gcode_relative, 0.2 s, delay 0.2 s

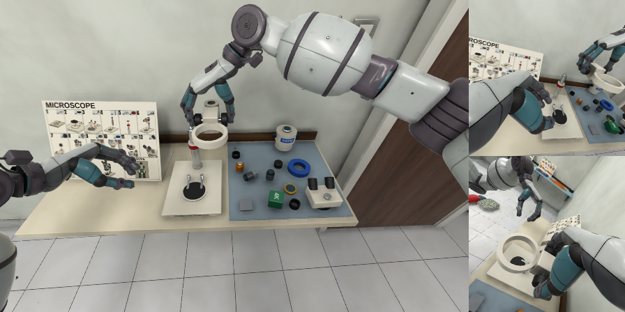R 749 38 1029, -1 -1 -100, 2 100 -1, 90, tips 22 3 154, 34 113 155, 9 113 154. L 595 252 960, 11 -70 -70, -99 -15 0, 32, tips 21 -32 153, 33 -84 155, 9 -84 154. Base. Head -3 43. Camera 232 -5 1352, 73 -4 -68, -5 -100 0

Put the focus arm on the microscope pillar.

T1 G91 G1 X9.3 Y24.6 Z-12.1 A0.0 B0.0 C0.0 S74.8
T2 G91 G1 X0.0 Y0.0 Z0.0 A0.0 B0.0 C0.0 S32.1
